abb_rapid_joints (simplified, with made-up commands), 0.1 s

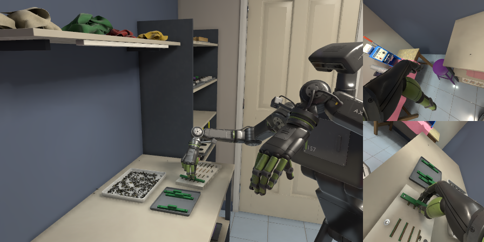R joints -25 53 41 83 91 -80 -68, 301 -561 49, 0 1 -100, 79 61 0, 7, tips 15 36 124, 24 58 125, 6 58 125, -10 42 56, -22 42 51. L joints 102 40 -73 110 72 -96 66, 488 133 362, 0 0 -100, -100 0 0, 96, tips 15 12 123, 21 -106 124, 4 -106 125, -13 -107 122, -28 -104 102. Torso joints 459. Base. Camera 970 567 662, -46 -85 -24, -88 48 -1
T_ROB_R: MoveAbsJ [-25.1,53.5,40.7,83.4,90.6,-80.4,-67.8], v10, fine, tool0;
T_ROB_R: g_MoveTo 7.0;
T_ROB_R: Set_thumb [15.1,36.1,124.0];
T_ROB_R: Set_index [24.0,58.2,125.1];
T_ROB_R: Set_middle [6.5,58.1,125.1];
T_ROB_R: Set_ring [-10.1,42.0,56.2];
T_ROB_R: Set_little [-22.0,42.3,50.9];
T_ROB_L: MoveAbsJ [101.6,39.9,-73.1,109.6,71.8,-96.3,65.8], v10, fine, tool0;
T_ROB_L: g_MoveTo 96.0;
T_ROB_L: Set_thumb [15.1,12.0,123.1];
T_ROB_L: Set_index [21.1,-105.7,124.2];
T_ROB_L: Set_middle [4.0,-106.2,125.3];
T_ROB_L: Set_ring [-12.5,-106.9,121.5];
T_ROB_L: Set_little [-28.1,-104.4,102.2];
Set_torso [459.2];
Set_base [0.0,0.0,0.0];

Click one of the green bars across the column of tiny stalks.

T_ROB_R: MoveAbsJ [-25.2,53.3,40.7,83.2,90.7,-80.5,-68.1], v20, fine, tool0;
T_ROB_R: g_MoveTo 0.0;
T_ROB_R: Set_thumb [16.1,50.1,119.3];
T_ROB_R: Set_index [22.6,51.0,122.6];
T_ROB_R: Set_middle [5.5,51.7,121.7];
T_ROB_R: Set_ring [-10.5,41.5,56.9];
T_ROB_R: Set_little [-21.5,41.9,51.1];
Set_base [-0.1,0.1,0.0];
